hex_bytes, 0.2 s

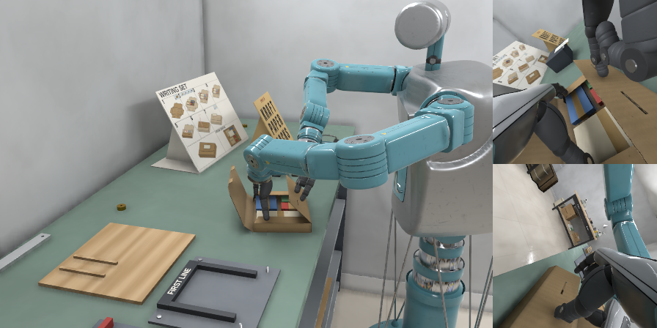R 138 499 1129, -34 92 -20, 5 -19 -98, 50, tips 15 3 124, 15 91 126, 6 44 74. L 41 562 1165, 0 100 0, 8 0 -100, 96, tips 15 37 106, 21 -130 107, 4 -131 108. Base. Camera 583, 0 35 94, 100 1 0

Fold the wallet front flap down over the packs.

81B7F68428008008007D8800800800800800800800800800800800800800800800000800800800800800800800800800800800800
